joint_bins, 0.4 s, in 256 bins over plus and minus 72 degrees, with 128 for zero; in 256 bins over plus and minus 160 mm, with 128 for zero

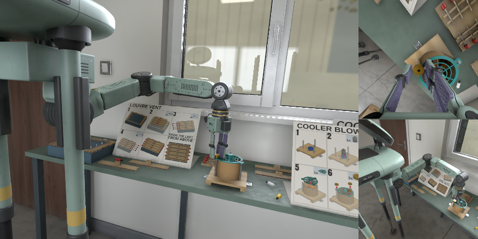R joints 6 107 92 95 74 87 -151, 530 -434 853, 0 0 -100, 76 -65 0, 31. Torso joints 590. Base. Camera -302 -538 1114, 94 30 -16, 32 -95 6

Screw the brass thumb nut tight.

128 127 127 128 128 129 143 33 128 128 128 128
